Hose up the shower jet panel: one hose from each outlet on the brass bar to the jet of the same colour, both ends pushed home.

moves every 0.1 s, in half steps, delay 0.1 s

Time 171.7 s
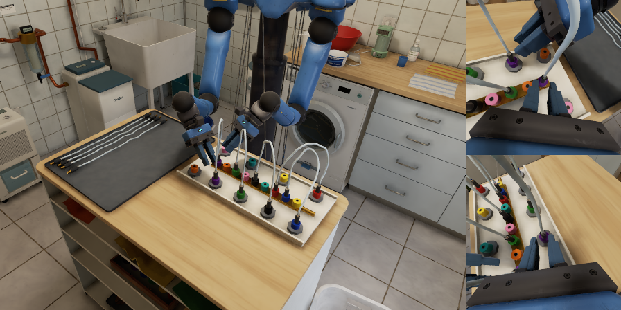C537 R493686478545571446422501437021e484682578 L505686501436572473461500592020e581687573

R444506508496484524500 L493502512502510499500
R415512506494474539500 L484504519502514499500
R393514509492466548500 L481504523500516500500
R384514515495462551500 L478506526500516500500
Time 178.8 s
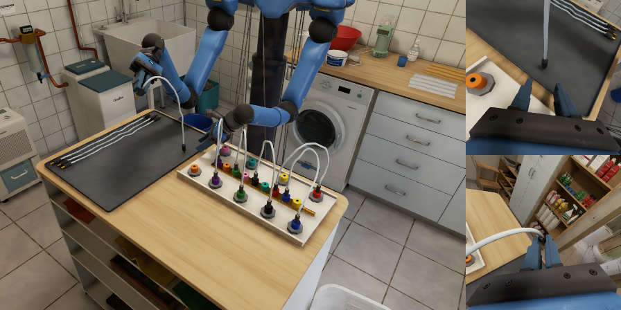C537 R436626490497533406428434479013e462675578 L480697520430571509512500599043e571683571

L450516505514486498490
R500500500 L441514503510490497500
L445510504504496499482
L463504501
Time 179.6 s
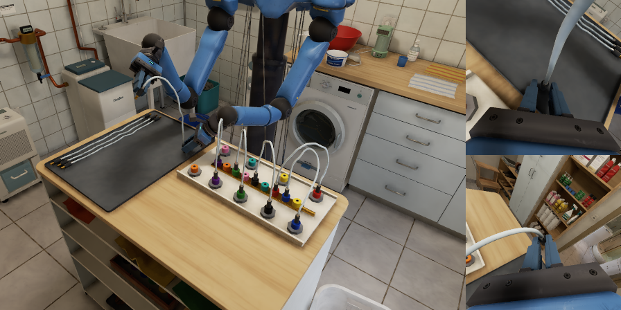C537 R436626490497533406428434479013e462675578 L465701521430571509505492600025e563678568

L501498502500500500474
hold
L500500500
hold
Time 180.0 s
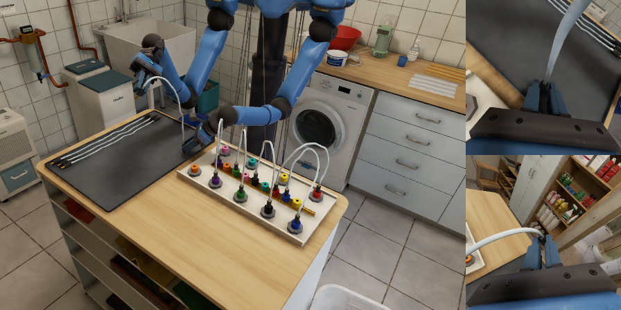C537 R436626490497533406428434479013e462675578 L465701521430571509505492600014e563678568

hold
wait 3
R509510502503500495500 L500482500
R519524503506502490500 L502462499
R537550509514504482500 L515436496498496501500
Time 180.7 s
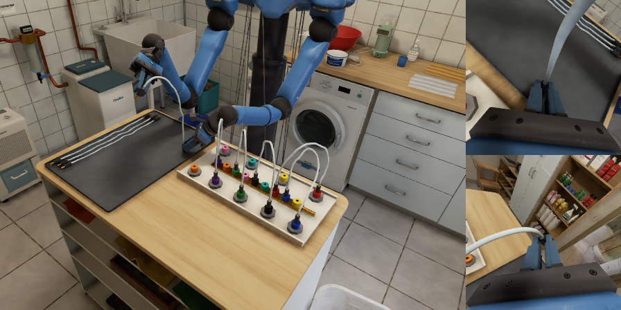C537 R436627490497534406427435479013e463676579 L465699521430571509504492600013e563678568

R555574515520506472500 L537422492496490501500
R564584516523508469500 L572446490494482500500
R564586516525508469500 L600478487492476500500
R568586515525506469500 L613486481492476500500
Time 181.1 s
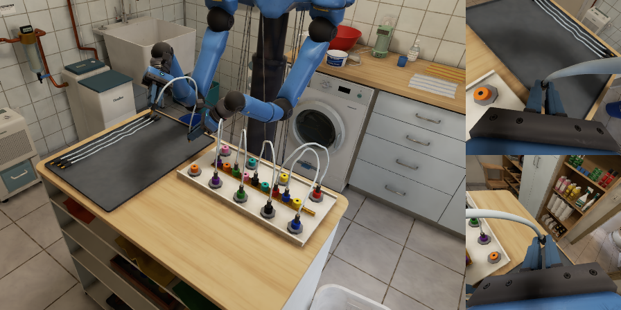C537 R447642493500546411415453475013e470681583 L473686519430571501496495600013e566680569

R572586516525506469500 L613480473494476500500
R573580518527508468500 L605472458498474499500
R571574519525508469500 L599466443499468498500
R562574515522508474500 L594468432500462500500
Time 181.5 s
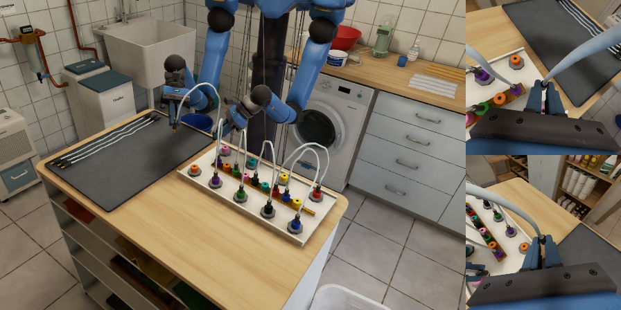C537 R463661496509562422406480474013e479686589 L498681513431571484477500597013e578686574

R551576512518506481500 L584480433500460500500
R534572506512504489500 L559512450500470500500
R519564501507502494500 L531540469498482501500
R508544500 L512540482498490499500
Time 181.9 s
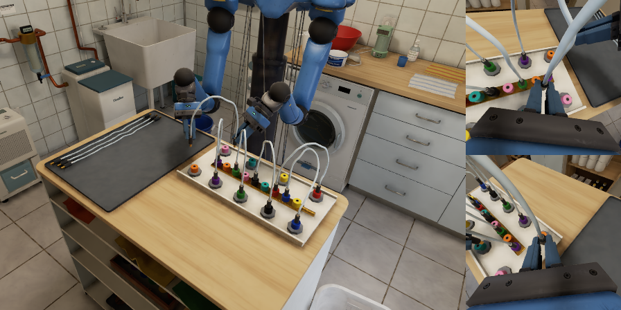C537 R474678499515570430403498477013e485690596 L515678500437571467453500588013e583687573

R502524499 L502528493
R500510500 L498512501
L499504502
R500500500
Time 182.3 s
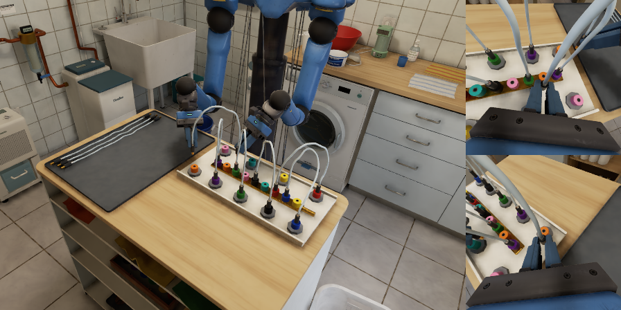C537 R475685499516571431403499477013e487691600 L517685498439571463449501586013e585689576

hold
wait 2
R507506469499500498500 L471508483501500502500
R514516441 L446516468
R510520450501500498500 L456520472
